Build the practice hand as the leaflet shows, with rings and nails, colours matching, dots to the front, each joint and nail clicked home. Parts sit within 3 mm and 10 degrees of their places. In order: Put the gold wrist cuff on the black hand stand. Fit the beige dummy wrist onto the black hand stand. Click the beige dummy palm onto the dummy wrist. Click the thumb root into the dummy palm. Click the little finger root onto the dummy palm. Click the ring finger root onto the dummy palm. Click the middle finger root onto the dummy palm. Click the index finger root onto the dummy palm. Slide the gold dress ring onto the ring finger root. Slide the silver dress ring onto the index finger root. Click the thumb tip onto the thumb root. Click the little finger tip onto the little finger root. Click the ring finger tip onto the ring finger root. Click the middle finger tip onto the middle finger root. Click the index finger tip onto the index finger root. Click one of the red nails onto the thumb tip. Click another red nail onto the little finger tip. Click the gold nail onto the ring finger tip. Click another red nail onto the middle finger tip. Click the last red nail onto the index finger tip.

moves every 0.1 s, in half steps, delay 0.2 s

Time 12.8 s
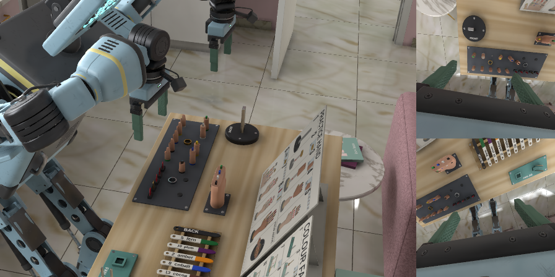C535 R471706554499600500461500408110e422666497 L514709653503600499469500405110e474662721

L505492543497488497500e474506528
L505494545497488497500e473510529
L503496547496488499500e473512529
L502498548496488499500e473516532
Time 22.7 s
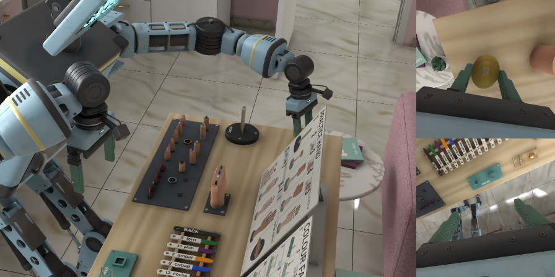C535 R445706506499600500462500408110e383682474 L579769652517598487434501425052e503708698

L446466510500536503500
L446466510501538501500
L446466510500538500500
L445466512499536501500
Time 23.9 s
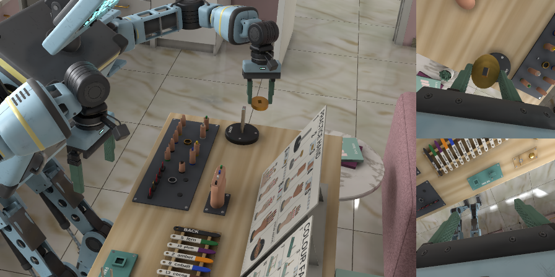C535 R445705506499600500462500408110e382681474 L543746660501598479400501500052e488702725

L474488505499528501500
L479504504499518501500
L477518505
L484526504
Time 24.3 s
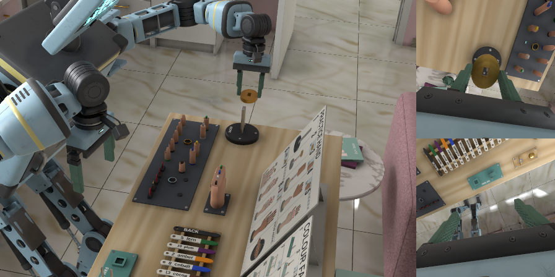C535 R445705506499600500462500408110e382681474 L536743661496598479402500520052e485702727

L496528501500500500500
L500520500
hold
hold
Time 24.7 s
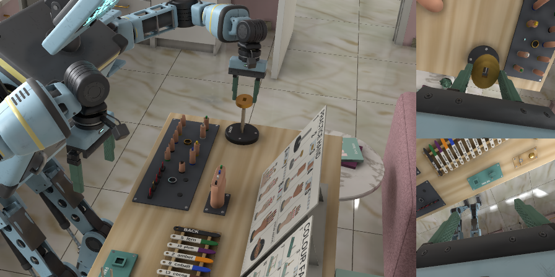C535 R445705506499600500462500408110e382681474 L534749662496598479402500520052e484703729

hold
L501508501
L500518503501498499500
L500520503
L500516500
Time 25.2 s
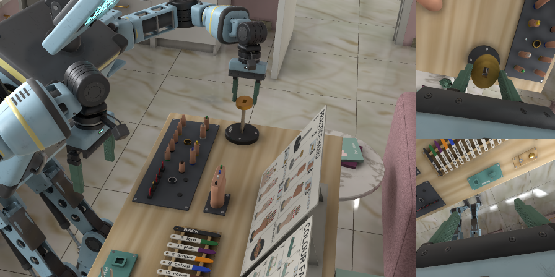C535 R445705506499600500462500408110e382681474 L534751662497598479402501520052e483704729

L500512500
L500510500
L500506500
hold
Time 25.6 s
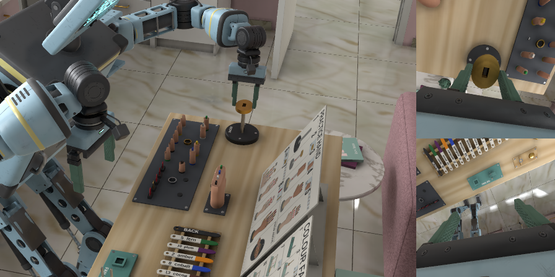C535 R445705506499600500462500408110e382681474 L534753662497598480402501519052e483704729

L500500500
hold
L500504500
L500524500
L500544500
L500558500e501510499
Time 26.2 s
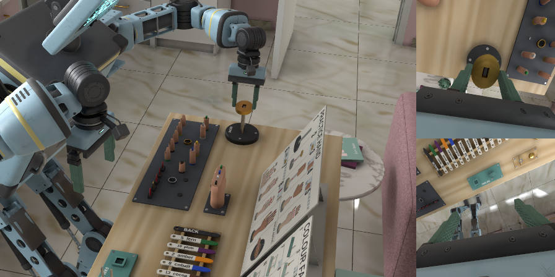C535 R445705506499600500462500408110e382681474 L534755662497598480402501519052e483705729

L501564501e503510497
L500560500e503512497
L500552500e503512497
L500538500
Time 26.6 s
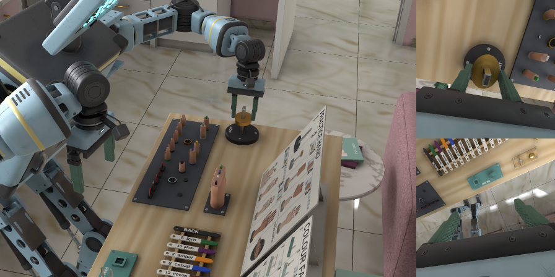C535 R445706506499600500462500408110e382682474 L534768662497598480402501519052e484708729

L500522500
L500510500
hold
hold
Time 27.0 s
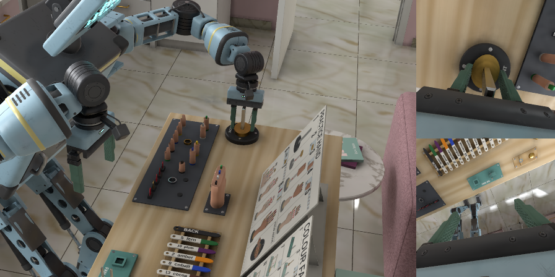C535 R445705506499600500462500408110e383682474 L534775662497598480402501520052e484709729

L500502500500500500518
hold
hold
hold
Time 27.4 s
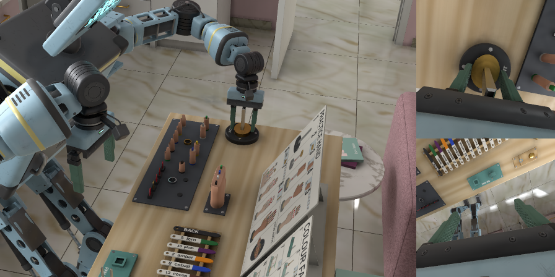C535 R445705506499600500462500408110e383682474 L534775662497598480402501520069e484709729

L500500500
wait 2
L500476500
L500448500
L500424500
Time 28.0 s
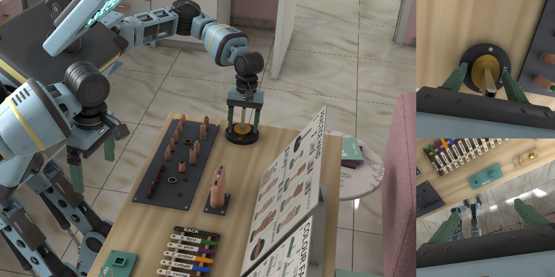C535 R445705506499600500462500408110e383682474 L534773662497598480402501520070e484709729

L501412499
L506406492
L516412482e520470481
L532438464501502501500
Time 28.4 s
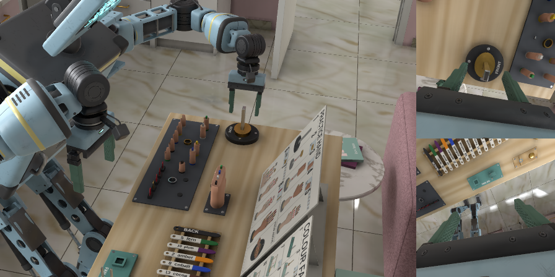C535 R445705506499600500462500408110e383682474 L535755661497598479402501519070e484705729

L548466446501504501512
L559496434
L562520432500504500500
L561530430
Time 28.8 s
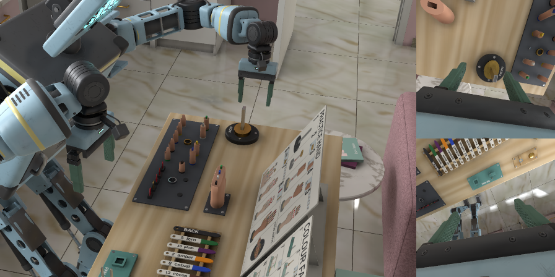C535 R445705506499600500462500408110e383682474 L544746651496598480402500521082e494701717

L561534430499504499500
L562534432
L563534430500502500500e533508402
L562534429500504500500e529508389
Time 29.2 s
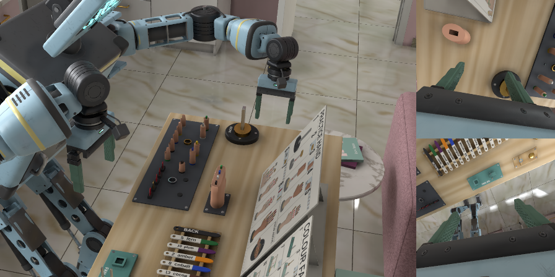C535 R445705506499600500462500408110e383682474 L558753636495598480403500524082e503703698

L560532433e522512384
L548530448500502497500
L535522464
L519508482
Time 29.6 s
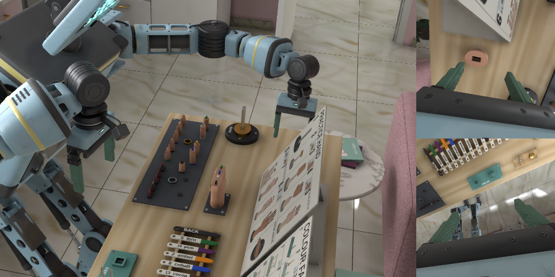C535 R445706506499600500462500408110e383682474 L570759622494598480404499526082e508706674

L506504494
hold
hold
L500518500
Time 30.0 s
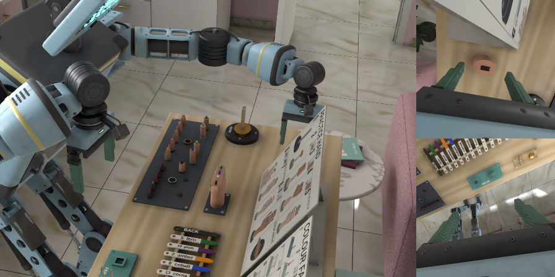C535 R445705506499600500462500408110e382682474 L572760619495598480404500526082e508706669

L500534500500498500500
L500544500
L500542500
L500534500
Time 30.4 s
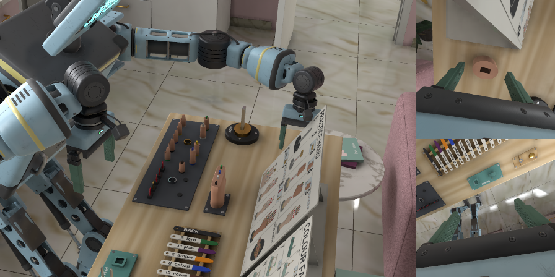C535 R445705506499600500462500408110e382682474 L572766619495598480403500526082e508709669

L501520499
L500510500
hold
hold
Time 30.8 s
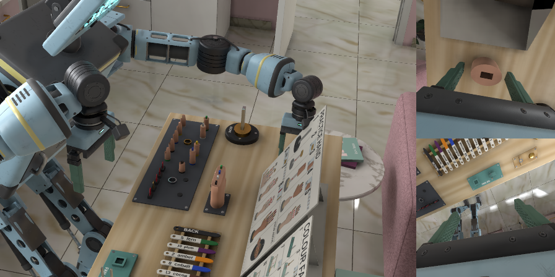C535 R445705506499600500462500408110e382682474 L572772619495598480403500526082e508712668

L500500500500500500460
L500500500500500500460
L500500500500500500460
L500500500500500500460
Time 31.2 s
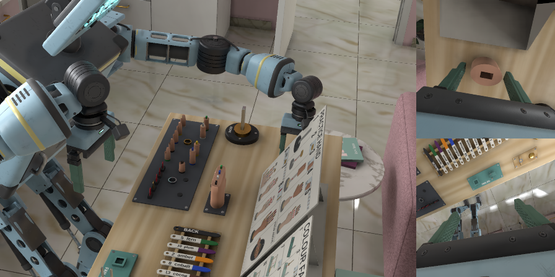C535 R445705506499600500462500408110e382682474 L572772620495598480403500526063e508712668

L500500500500500500490
L500498500500500500490
L500498500500500500490
hold
L500500500
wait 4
L499484501
L496468504500498500500
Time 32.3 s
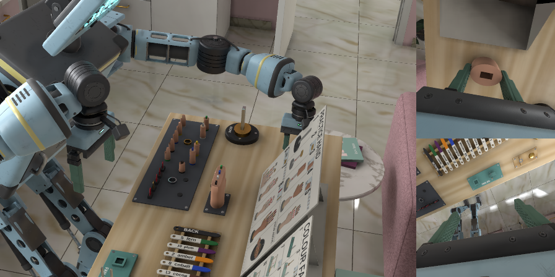C535 R445705506499600500462500408110e382682474 L572772620495598480403500526057e508712668

L493468507500494500500
L493482510500490500500
L488486514500482500500e496484545
L483482520500474500500
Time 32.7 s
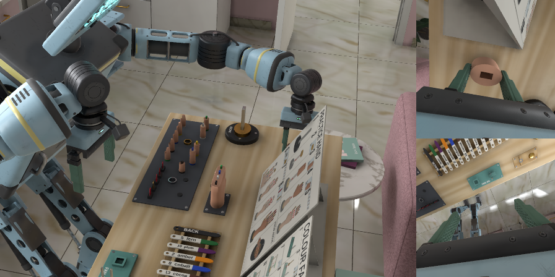C535 R445705506499600500462500408110e382682474 L571766621496598480402500521057e508710673

L476478526500470500500
L474474531499466501500
L471474533500464503500
L471474533500466500500
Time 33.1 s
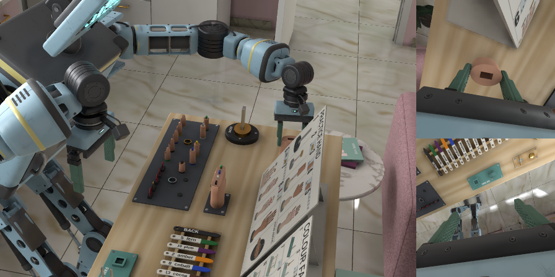C535 R445705506499600500462500408110e383682474 L566762626501598479400501499057e507706687

L471476533500466500500
L471476533500464503500
L473474532500464503500
L473474532500464500500e481480544
